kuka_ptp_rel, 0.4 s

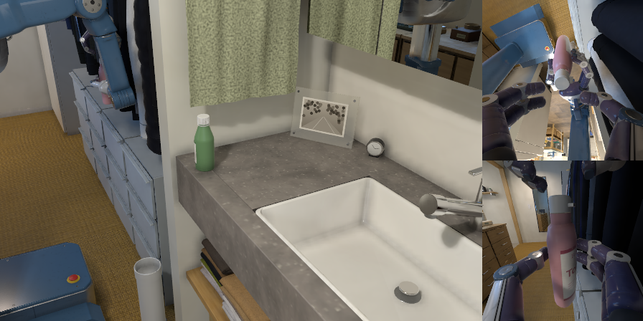R joints 102 -15 93 105 -91 -81, 481 96 971, 0 100 0, 100 0 0, 35, tips 0 -26 144, 12 26 146, -12 26 146. L joints 149 -11 108 39 -53 136, 482 95 1060, -14 -35 -93, 93 -36 0, 46, tips 0 32 130, 12 -31 131, -12 -31 131. Torso joints 789. Camera 134 -1638 1495, 42 79 -45, 88 -47 0

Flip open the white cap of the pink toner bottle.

R: PTP_REL {A1 -0.06, A2 -0.02, A3 0.00, A4 0.04, A5 -0.09, A6 -0.05}
R: GRIP(20.7)
R: SET_thumb({thumb_x 0.0, thumb_y -1.0, thumb_z 1.8})
R: SET_index({index_x 0.0, index_y -1.0, index_z -1.0})
L: PTP_REL {A1 0.31, A2 -0.15, A3 0.18, A4 0.02, A5 -0.15, A6 0.08}
